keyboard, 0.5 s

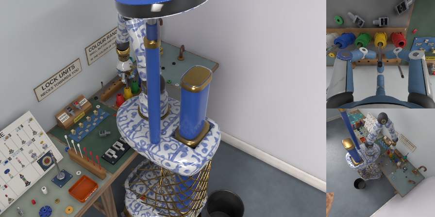R -214 1218 1406, -1 100 0, -91 0 -41, 23, tips 0 -20 133, 17 10 133, -17 10 133. Base. Camera 1376, 0 72 69, 100 0 0

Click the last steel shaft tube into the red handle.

> a72 r17 w33 e16
